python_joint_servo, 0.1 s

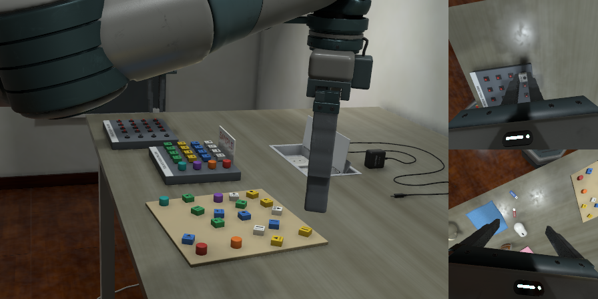R joints 104 44 -87 81 -82 103 -126, 673 -341 283, 0 0 -100, 29 96 0, 128. L joints 103 84 -117 55 99 -79 -106, 424 857 69, 0 0 -100, 97 24 0, 22. Torso joints 617. Base. Camera 491 -1001 534, 9 95 -31, 100 -7 5
right.servo_j([1.809, 0.774, -1.526, 1.407, -1.433, 1.799, -2.199])
right.gripper.move(0.128)
left.servo_j([1.801, 1.460, -2.035, 0.959, 1.729, -1.385, -1.855])
left.gripper.move(0.022)
torso.move(0.617)
base.move(0.000, 0.000, 0.000)

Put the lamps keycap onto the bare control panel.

left.servo_j([1.758, 1.457, -2.044, 0.967, 1.755, -1.340, -1.849])
left.gripper.move(0.000)
